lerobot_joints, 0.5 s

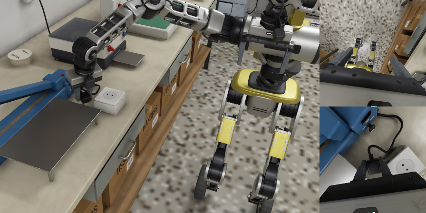R joints -49 124 16 58 -63 76 -73, 424 -615 922, -12 -20 -97, -84 54 -1, 35. L joints 130 3 -89 82 129 -98 82, 336 -60 1136, 0 0 -100, 0 -100 0, 110. Torso joints 349. Camera 1194 -88 1589, -75 -24 -61, -34 94 5
{"right_j1.pos": -49.4, "right_j2.pos": 123.9, "right_j3.pos": 15.7, "right_j4.pos": 57.7, "right_j5.pos": -63.4, "right_j6.pos": 75.8, "right_j7.pos": -72.8, "right_grip.pos": 32, "left_j1.pos": 129.8, "left_j2.pos": 3.0, "left_j3.pos": -89.4, "left_j4.pos": 81.6, "left_j5.pos": 129.2, "left_j6.pos": -97.8, "left_j7.pos": 81.6, "left_grip.pos": 100, "t1.pos": 348.8}

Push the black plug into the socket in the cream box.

{"right_j1.pos": -41.7, "right_j2.pos": 123.2, "right_j3.pos": 14.4, "right_j4.pos": 60.4, "right_j5.pos": -62.6, "right_j6.pos": 84.2, "right_j7.pos": -52.8, "right_grip.pos": 0, "left_j1.pos": 129.8, "left_j2.pos": 3.1, "left_j3.pos": -89.4, "left_j4.pos": 81.6, "left_j5.pos": 129.2, "left_j6.pos": -97.7, "left_j7.pos": 81.6, "left_grip.pos": 100, "t1.pos": 349.1}
